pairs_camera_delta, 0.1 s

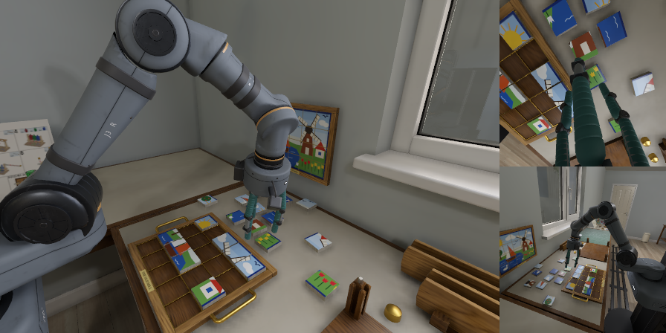R 23 153 614, -8 83 56, 64 -38 67, 70. Base. Camera 431, -1 -93 -37

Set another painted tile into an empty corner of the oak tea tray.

position x=+10 y=+3 z=+14 rotation rx=-0.4 ry=-12.3 rz=-5.6 | base forward=+0 left=+0 turn_left=+0.0
